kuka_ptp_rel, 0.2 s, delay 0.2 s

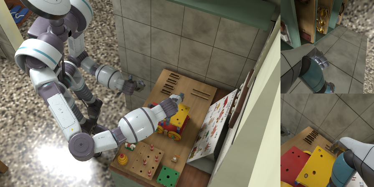R joints 83 43 -78 94 97 -58 -40, 701 -85 1047, 8 0 -100, 14 99 1, 119, tips 21 -26 144, 30 143 146, 6 143 147. L joints -4 2 -17 107 132 100 156, 333 276 712, -44 83 -34, -71 -9 70, 56, tips 22 -19 153, 30 -96 155, 6 -96 154. Torso joints 557. Base. Camera 834 -949 2585, -19 50 -84, 95 31 -3

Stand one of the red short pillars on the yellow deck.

R: PTP_REL {A1 -0.51, A2 1.74, A3 0.56, A4 1.08, A5 0.30, A6 -0.30, A7 -0.75}
L: PTP_REL {A1 -0.01, A2 0.04, A3 0.08, A4 0.01, A5 0.12, A6 -0.07, A7 -0.02}
